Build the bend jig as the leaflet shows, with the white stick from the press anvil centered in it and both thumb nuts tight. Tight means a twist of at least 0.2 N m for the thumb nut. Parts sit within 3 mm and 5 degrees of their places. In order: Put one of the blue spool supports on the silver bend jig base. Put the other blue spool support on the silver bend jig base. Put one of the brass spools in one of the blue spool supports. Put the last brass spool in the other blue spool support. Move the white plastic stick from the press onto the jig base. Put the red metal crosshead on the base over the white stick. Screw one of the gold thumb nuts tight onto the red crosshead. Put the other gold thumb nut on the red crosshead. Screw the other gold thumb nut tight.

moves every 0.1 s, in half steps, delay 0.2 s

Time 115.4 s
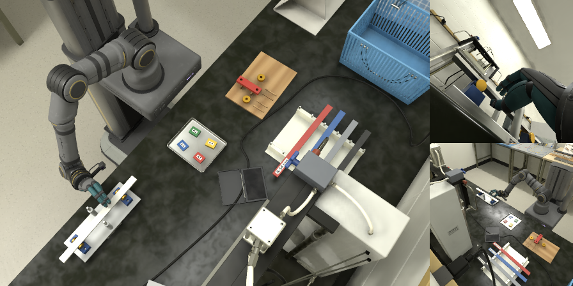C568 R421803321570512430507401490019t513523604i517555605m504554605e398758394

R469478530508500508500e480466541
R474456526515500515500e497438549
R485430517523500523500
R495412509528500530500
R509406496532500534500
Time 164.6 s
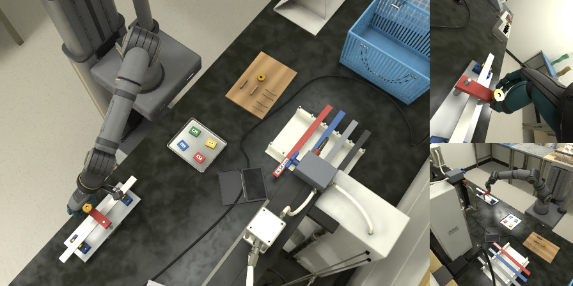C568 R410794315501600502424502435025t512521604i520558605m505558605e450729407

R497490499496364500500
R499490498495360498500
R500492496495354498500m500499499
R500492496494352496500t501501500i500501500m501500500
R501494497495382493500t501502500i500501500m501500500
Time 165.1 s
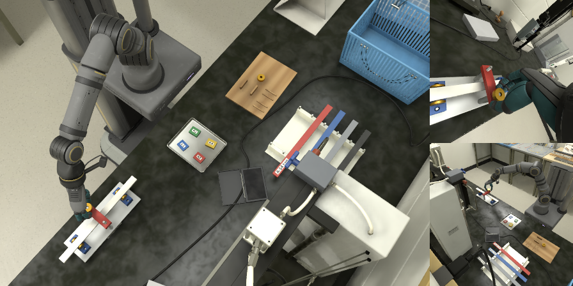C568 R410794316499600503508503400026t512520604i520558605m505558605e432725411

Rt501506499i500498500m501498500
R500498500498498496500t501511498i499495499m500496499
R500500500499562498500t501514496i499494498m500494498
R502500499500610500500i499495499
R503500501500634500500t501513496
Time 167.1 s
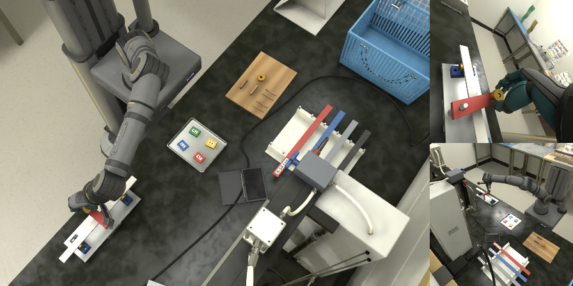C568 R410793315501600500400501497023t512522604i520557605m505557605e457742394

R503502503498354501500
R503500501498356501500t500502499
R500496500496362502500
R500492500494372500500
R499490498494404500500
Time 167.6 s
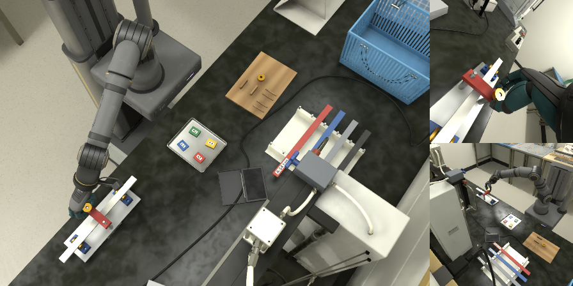C568 R410795315501600502442503419025t513521604i520558605m505558605e445726409

Rt500500501i500499500m500499499
hold
hold
R499498498
Rt499501499
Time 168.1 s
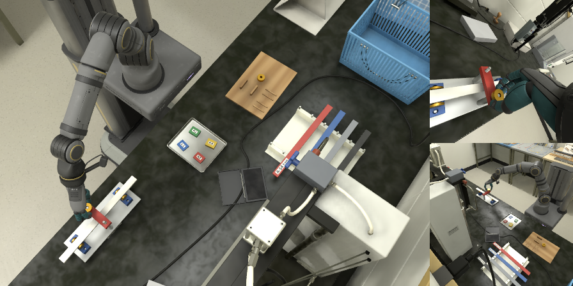C568 R410794315500600500498500400025t513521604i520558605m504558604e433725412

R500500500500494500500
R500500500500458500500
R502500499500416500500
R499500498500380500500t500501500
R501498497499366498500i500499500m501502501
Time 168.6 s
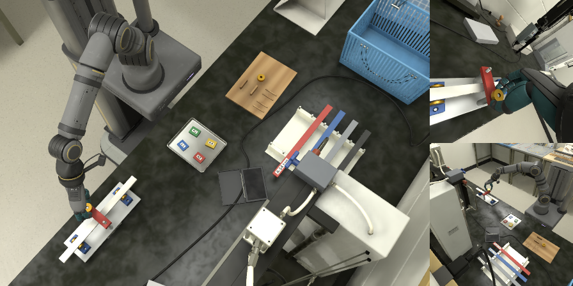C568 R410793315500600500504500400024t512521604i520558605m504558604e432725412

R499498498497394497500i499500500m501501501
R500498500498442496500t501506499i499498500m501498500
R500498500499514498500t501511498i499495499m500495499
R502500499500574500500t501512497m500495498
R504500500500616500500t501512497i500494499m500495498
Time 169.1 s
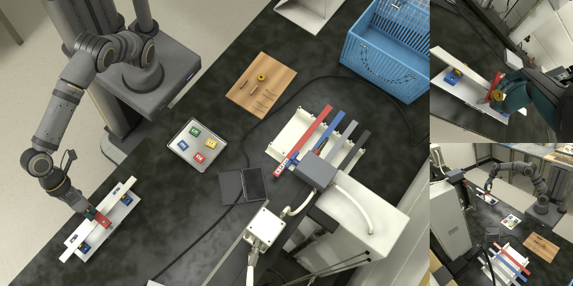C568 R409793315500600500568500427025t513521604i520558605m505558605e421733402

R503500501500638500500t501513497
R503500501500642500500i499495499
R502500499498638501500t503512497m500495499
R503500497496634502500i499494498
R503500497496636502500
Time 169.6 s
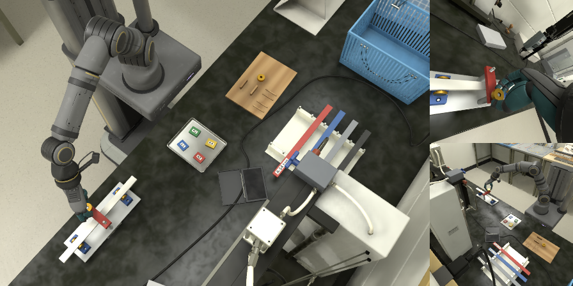C568 R410794316500600502507502400020t511524604i520556605m506557604e431725411

R501498497497642503500
R501496497498646505500
R500496496499650507500
R500496496499650507500
R501498497499628507500t502506498i499497499m500498499
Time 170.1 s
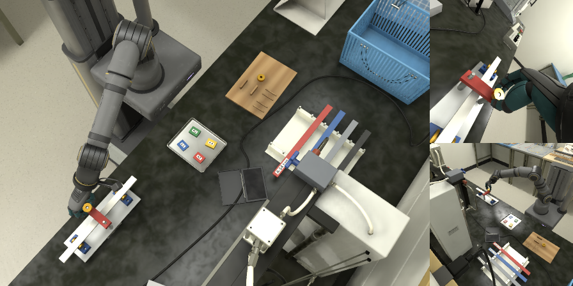C568 R410794315503600502424503435020t512524604i521556605m506556605e449729407

R502498499498584505500t500501500i500501500m500501500
R502498499500520504500t501500500i500502500m500501500
R500498500499450503500t501499500i500502500m500502500
R500498500500396500500t501500500
R501500502500366500500
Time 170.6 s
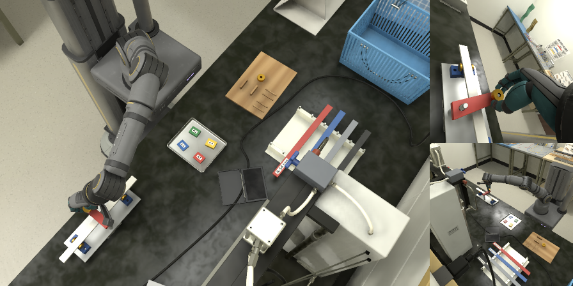C568 R410794315501600500400501502022t511522604i520556605m506557605e456743393

R503502503500356500500m500499500
R503502503498356501500m500499500
R503498501497358499500t499502499
R500494500496364500500
R497492499496366500500i500499500
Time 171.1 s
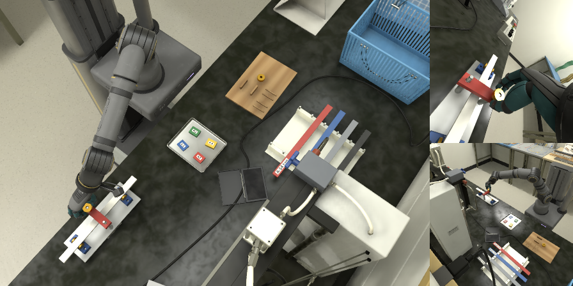C568 R410794315501600502430502429024t512521604i520558605m506558605e448728408

R499490498494362500500t500499500
R501492497495356498500
R506492498494352496500i501495499
R506494500496360495500t501498501i501498500m500497501
R504494500496400495500t501501500i500499500m500499500
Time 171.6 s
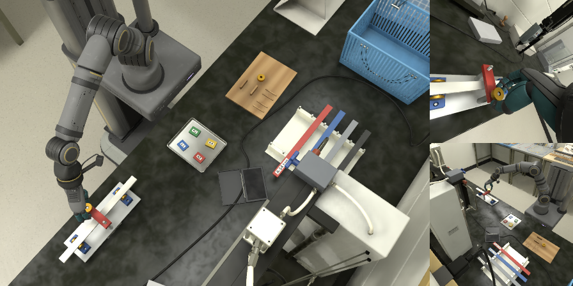C568 R409794315499600503515503401027t512521604i520564606m506558605e430726410

R500498500497454497500t501507499i499500500m499498499
R500500500498526496500t501512497i499496499m499496498
R503500501499584498500i499497499
R503498501500622500500
R504498500500638500500t501510498i500498500m500496499
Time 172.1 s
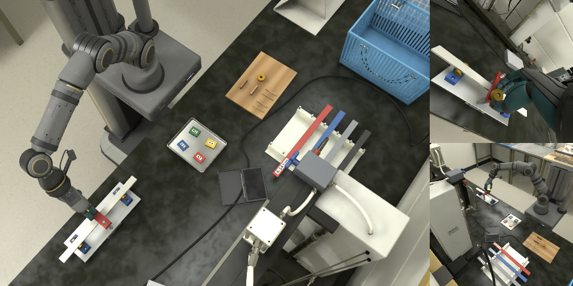C568 R409794315500600500566500425023t513522604i520559605m505556605e421732403

R504498498498640501500t502510498
R504498498497636499500t503511498i500496499m500493498
R503498497496634500500i499495499m500492498
R503498497496634502500
R503498497497638503500t502511497
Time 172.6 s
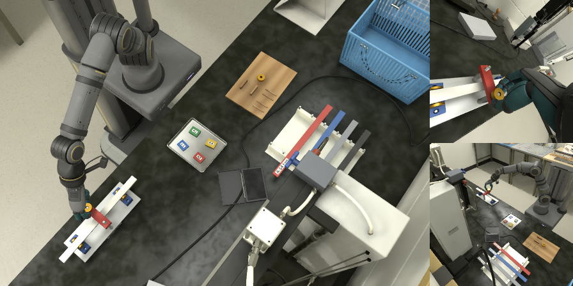C568 R409794316500600502485502401020t512524604i520558605m505556605e435725412

R502496495498644505500
R502496495499648507500
R500496496499650507500i500496499m500494498
R503498497498624505500t501506499i500499500m500497499
R503498497498580505500t500501500i500501500m500501500
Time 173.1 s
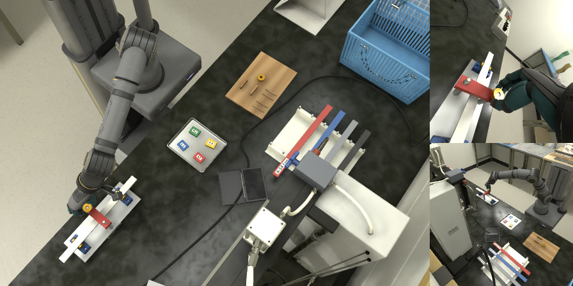C568 R410794315502600501411503454020t512523604i519557605m505555605e452732403

R502498499499540503500t501500500i500502500m500501500
Rt501499500i500502500m500501500
hold
hold
Rt501501499i500499500
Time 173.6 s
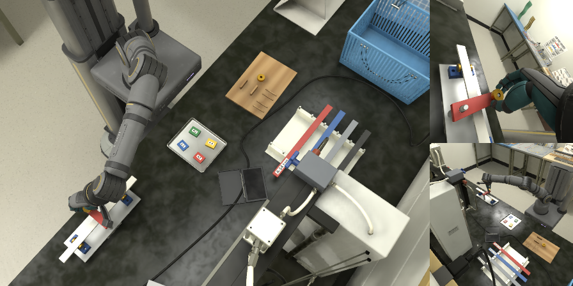C568 R410794315500600500400500507024t511522604i520559605m505557605e455743392

Ri500498500
Rt501501500
R500500500500472500500
R500500500500426500500
R500500500500386500500t501501500
R501500502500364500500
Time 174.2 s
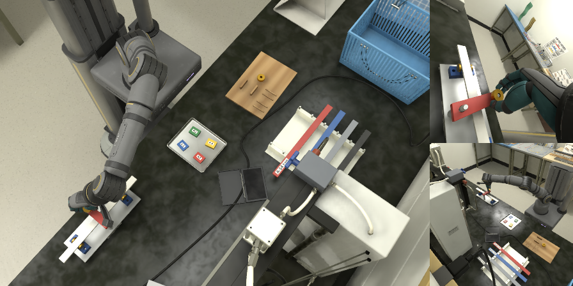C568 R410794315500600500400500500024t512521604i520557605m505557605e456743393

R503502501500356500500
R503502501498354501500
R503498501498358501500t499502499
R501494502496364502500t499502499
R498490501496366500500
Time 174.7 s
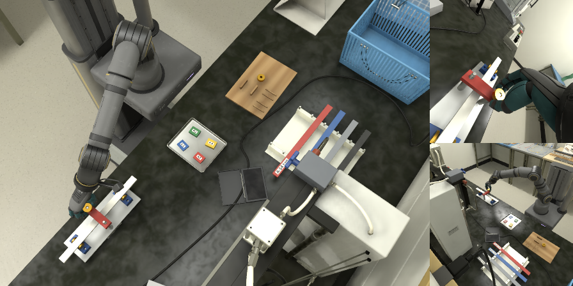C568 R410795315502600502431502427024t513521604i520557605m505557605e447728408

R499490498496362500500m500500499
R501492497495356498500t499500500m500499499
R505494496494352496500i500495499
R506494500495362493500t500497501i501498500m500497501
R510496502497402493500t501502500i502496499m500499500
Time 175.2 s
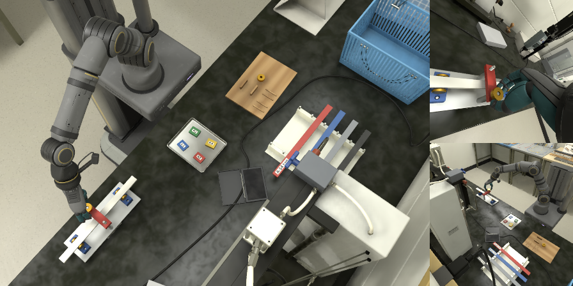C568 R409794315498600502527503404027t513522604i518565606m505557605e429726410

R503496501498460494500t501507499i501499500m500498499
R502500499499532498500t501512497i500496499m500497498
R503500501500588500500t500508499i500497500
R504498500500624500500t500508498
R504498500500638500500t501509498i500499500m500497499
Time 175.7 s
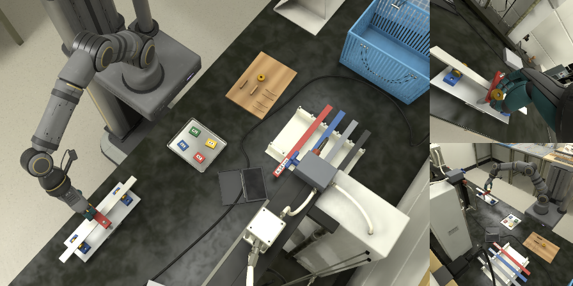C568 R409794315500600500565500424023t513522604i520559605m505556604e421732403

R503498501498638501500t503510497i500498499m500496499
R504498498496634502500
R503498497496630500500t503511498i499495499m500492498
R505498496496632502500t502510498
R502496495497638503500
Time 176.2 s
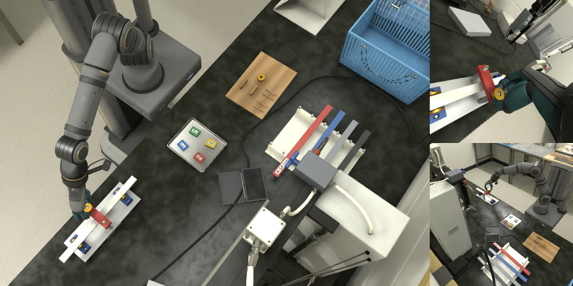C568 R409794316500600503475503403021t512525603i520558605m505557605e435725412

R502496495498644505500m500493498
R500496496498648505500
R501496497499650507500i500496499m500494498
R503498497499622507500t501506499i500499500m500497500
R504498498498580505500t500501500i500501500m500501500
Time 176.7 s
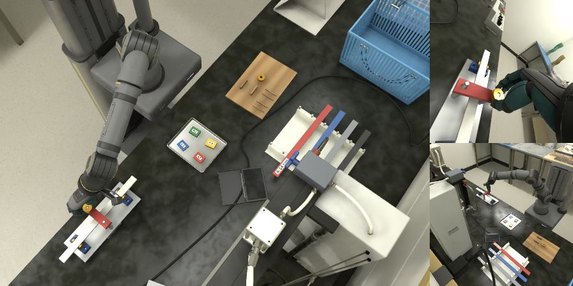C568 R410794315502600501407503463021t512523604i519557605m505555605e451732403

R502498499499512503500t501500500i500502500m500501500
R500498500498444501500t501499500i500502500m500501499
R500498500500392500500
R501500502500366500500i499500500
R503502501500356500500i500498500
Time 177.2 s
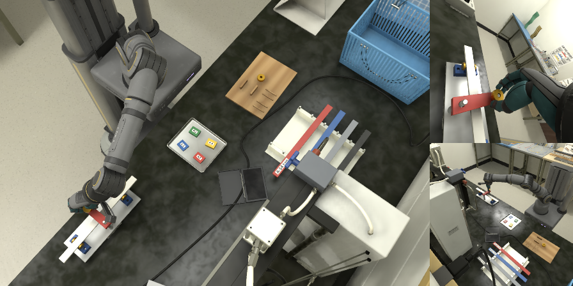C568 R410794315501600500401501486025t511521605i520559605m505557605e455740395

R503502501498354501500
R503498501498358501500
R500494500496364502500
R500492500496366500500
R499492498496362500500
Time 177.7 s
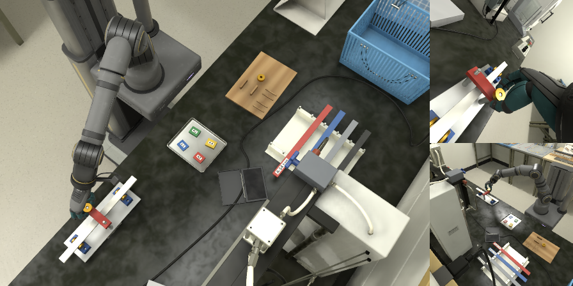C568 R410795315501600503455503411024t512521604i520558605m505558605e442726410

R501492497495356498500
R506494498494352496500i500495499
R506494500495362493500t501503500i501498500m500498501
R510496504497402493500i502496499m500500501
R509496507498460494500t501508498i503495499m500498499
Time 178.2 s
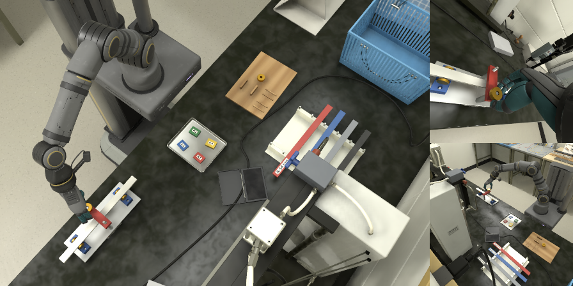C568 R408794314498600501545502411027t512521604i517565606m505557605e426728408

R503498501499532498500t502513497i500495499m500496498
R504500498502588499500t503514496i500495499
R506498500500624500500i500495499m500496498
R506500500500640500500t504513496m500496499
R506498500497638499500
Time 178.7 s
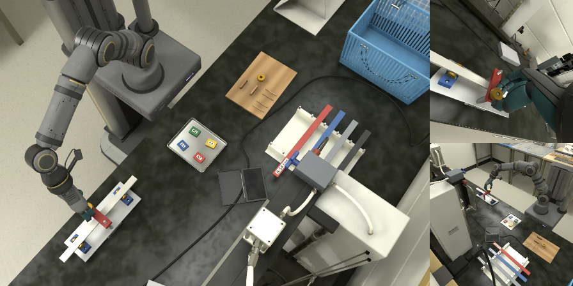C568 R409794315499600501547501412020t510524604i519558605m505555604e423730405

R506498498496632500500
R507498495496630500500t504512497
R506498493496632502500
R506496493497638503500
R503496492498644505500
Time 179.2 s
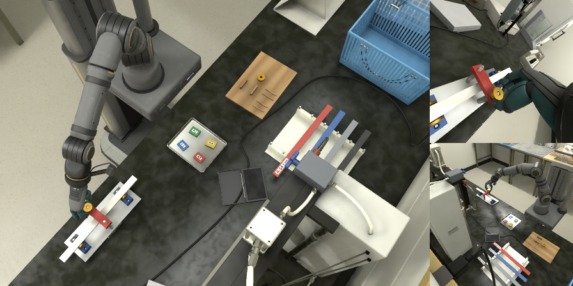C568 R409794316501600502459503409019t510525604i520558605m505555604e437725412

R503496492496648506500
R501496493497650508500t506512497
R503496492498624505500t503506499i500499500m500499500
R501498493498580505500t501501500i500501500m500501500
R500498496499512503500t501500500i500502500m500501500
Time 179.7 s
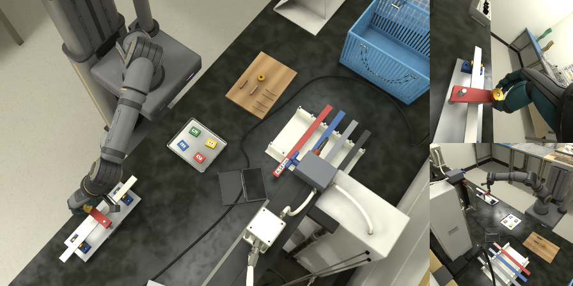C568 R410794316502600501402502482020t509523604i520557604m505554604e454735400

R499498498499444503500t501500499i500502500m500501499
R499498498500392500500i500501500
R500500500500366500500i500499500
R503500501498384501500t500502500i500498500
R501498502496424502500t499503500i500498500
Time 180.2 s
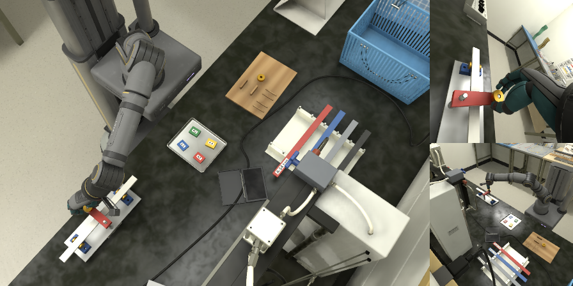C568 R410794315501600501405501469025t510520604i520559605m505557604e455736399

hold
Rt499503499
Rt499503499
Rt499504499
hold
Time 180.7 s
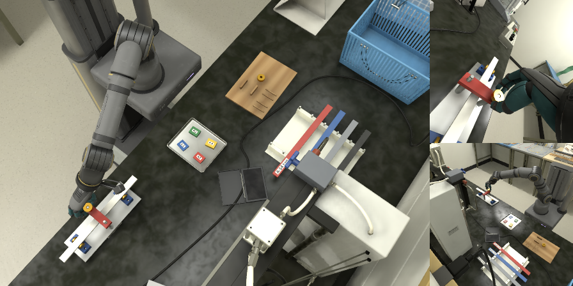C568 R410794315500600500427500432024t510521604i520557605m505557604e448728408

R500500500502474499500
R500502500502434499500t499504499
R500500500502400499500t499505499
R498498501500382500500
R497496499498376501500m500499500
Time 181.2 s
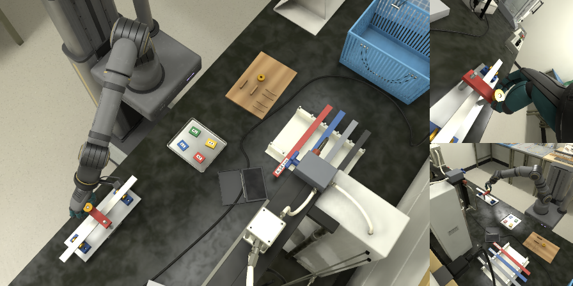C568 R410794315501600501441501419023t510522604i520557605m505557604e445726410

R499494498496368500500
R500494496495360498500
R505494496494354496500i500496499
R507494497496358495500t503500501i501499500m500500501
R510496502496394495500t504501501m500501501
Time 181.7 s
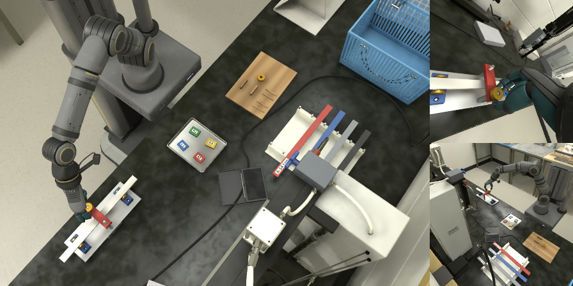C568 R409794315499600502523503403024t509524603i519563606m505556604e429726411

R511496506498444496500t504505499i503495499m500499500
R503498503499518498500t504512497i500494499m500496499
R504500500500578500500t504513496
R506500500500620500500t504513497i499495500m500495499
R507498501500638500500i500496499
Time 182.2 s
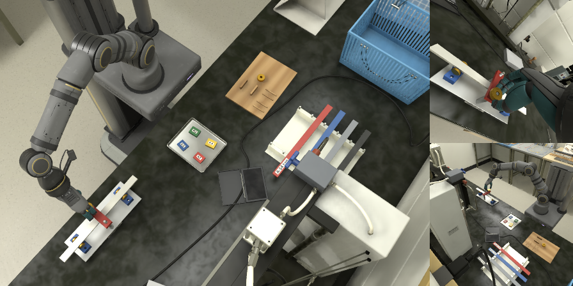C568 R409794315500600500563500422020t510525604i520558605m505555604e420732403

R506498500497640499500
R508498499497634499500
R509498496496630500500i499496499
R508498494496632502500
R508498492497636503500t506512497
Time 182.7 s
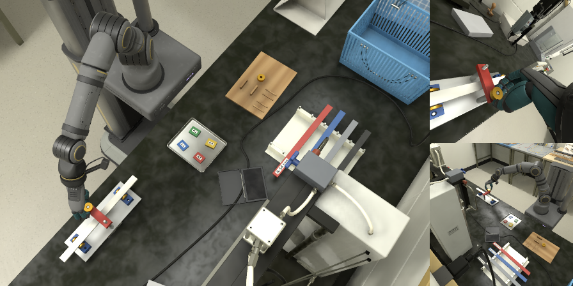C568 R409794316501600503479503402017t509526604i520558605m505553604e433725412

R505496491496642506500
R504494490496646506500
R504496490497650508500
R504496490496630506500t508512497i500498500m500499500
R502498490498588505500t509512497i500499500
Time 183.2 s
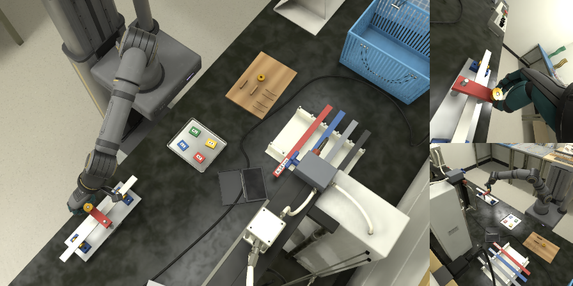C568 R409794316502600502409503459018t507525604i519557604m505553604e450730404

Rt510510497m500499499
R500500494t509509498i500499500
Rt509509498i499500500
Rt508513497i500498500m500496499
Ri500497499m500495498
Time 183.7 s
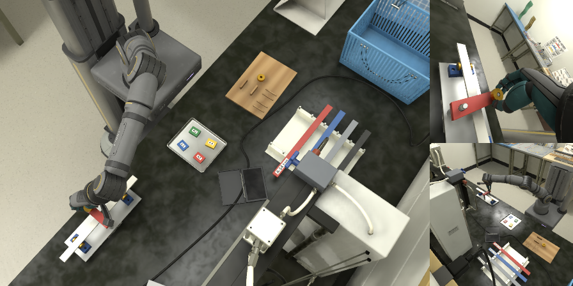C568 R410794316501600501400501506020t509524604i520557605m505555605e455742393

Rt504508498i500498499m500497499
R500498494498502501500t500501500i499500500m500499500
R500498494498482501500t500499500i500501500m500501500
R500498496498438501500t500498500i500502500m500502500
R501498497498396501500i500502500m500502500
R500498500498368501500i500501500
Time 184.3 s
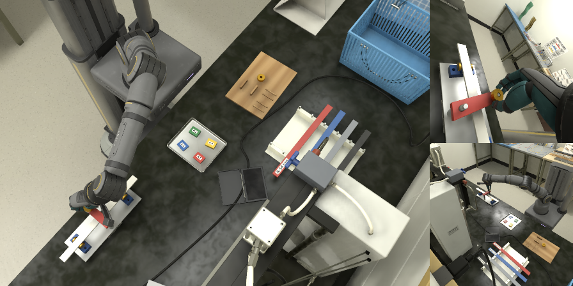C568 R410794315501600501400501502023t508522604i519558605m504556605e455742393

R501500502498358501500t501500500i500498500
R503502501498358501500
R503498501498362501500t501501499
R501494502496368502500
R498492501496372500500t500501500
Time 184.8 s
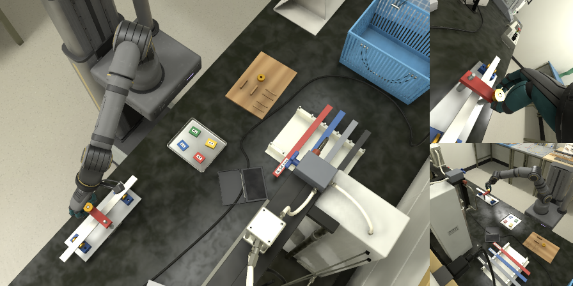C568 R410795315501600502435502424025t509520604i519558605m504558605e447728408

R497492499496368500500
R500492496495362498500
R503494497497354497500
R506494498496354495500t503501500i501499500m501499500
R507496501498386494500t503502500m501500500
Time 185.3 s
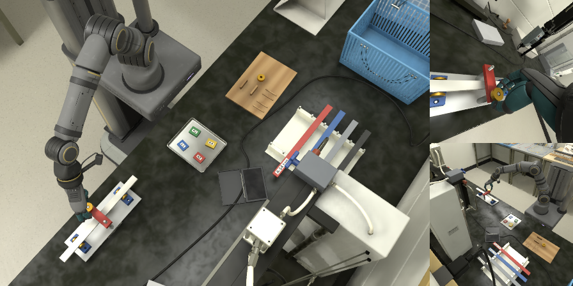C568 R409794316498600502519503402027t510521604i518563606m504558605e430725411

R511496506498432494500t503506499i503494499m501498499
R506498504498504496500t503511498i501494499m500496499
R502500499499568498500t503514496i500494498m500495498
R504500500499614498500i500496499
R506500500500636500500t502513497i500497500m500495499
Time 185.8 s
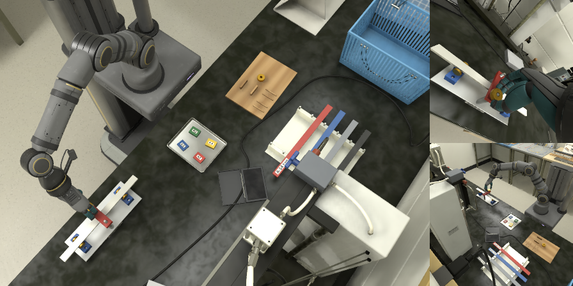C568 R410794315499600500565501424022t512523604i520559605m505556604e420732403

R506498500500640500500t504513497
R506498498497636499500
R507498497496632500500t506511497i499496499
R507498495496632500500
R506496493496636502500t508510497
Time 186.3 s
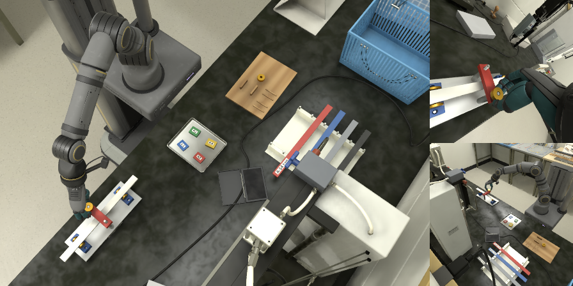C568 R409794316500600503491503400018t508526604i520558605m506555605e433725412

R505496491497642503500
R505494491497646508500
R507494491497650508500t512510498m499496498
R509494490497636508500t509511498i500497500m499496499
R509496490498596505500
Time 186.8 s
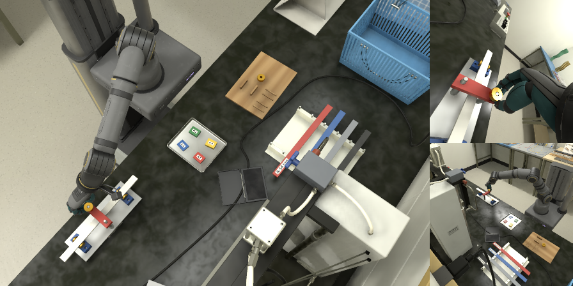C568 R409794317502600502411503455014t505527602i519556604m505552604e449730405

Rt509511498m500498500
R505500491499524503500t511509499
Rt511505500i500498500
Rt511503501i500499500m500498500
Rt511501501i500500499m500499500
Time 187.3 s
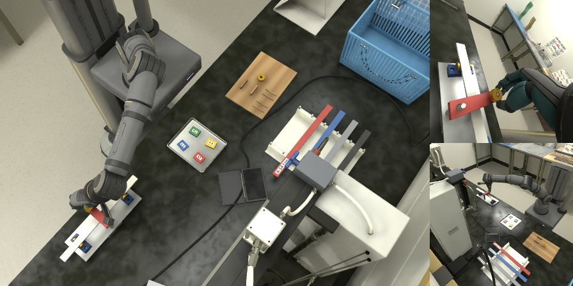C568 R410794317500600501400500505013t502529602i520556605m505553605e455741393

R501502497500500500500
Ri499500500
Rt506504500i500499501
hold
hold
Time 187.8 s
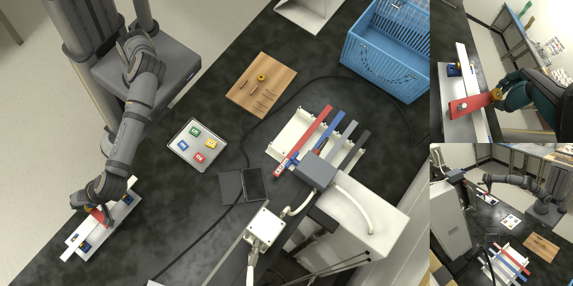C568 R410794317500600501400500506018t506525604i520558605m505554605e455742393

R499500498500500500500
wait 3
Ri500500499m501499499
R500498494498504501500t502502500m500499500
R500498489496498502500t500499500i500500501m499500500
R500498489496458502500i500501501m499501500
R499498492496412500500t501498500i500502500m500502500
